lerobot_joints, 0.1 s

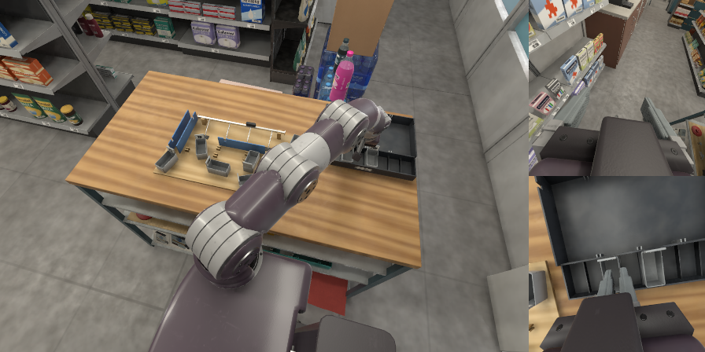R joints 120 77 0 53 19 33 -45, -216 -740 950, 0 -35 -94, -100 -1 0, 14. L joints 64 -5 37 133 -60 -52 15, 335 410 1184, 85 19 -50, 21 -98 0, 94. Torso joints 850. Base. Head -75 58. Camera -45 -69 1711, 14 -51 -85, -97 -26 0
{"right_j1.pos": 120.2, "right_j2.pos": 77.4, "right_j3.pos": -0.2, "right_j4.pos": 53.0, "right_j5.pos": 18.9, "right_j6.pos": 33.3, "right_j7.pos": -45.4, "right_grip.pos": 15, "left_j1.pos": 64.2, "left_j2.pos": -5.1, "left_j3.pos": 37.3, "left_j4.pos": 133.1, "left_j5.pos": -60.2, "left_j6.pos": -51.9, "left_j7.pos": 14.5, "left_grip.pos": 100, "t1.pos": 849.6, "forward.pos": 0.0, "left.pos": 0.0, "turn_left.pos": 0.0, "pan.pos": -75.1, "tilt.pos": 58.1}

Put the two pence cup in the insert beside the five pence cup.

{"right_j1.pos": 117.5, "right_j2.pos": 67.4, "right_j3.pos": 3.1, "right_j4.pos": 63.6, "right_j5.pos": 19.5, "right_j6.pos": 29.8, "right_j7.pos": -45.4, "right_grip.pos": 15, "left_j1.pos": 64.1, "left_j2.pos": -5.2, "left_j3.pos": 37.2, "left_j4.pos": 133.2, "left_j5.pos": -60.1, "left_j6.pos": -51.8, "left_j7.pos": 14.6, "left_grip.pos": 100, "t1.pos": 849.5, "forward.pos": 0.0, "left.pos": 0.0, "turn_left.pos": 0.0, "pan.pos": -75.1, "tilt.pos": 58.1}
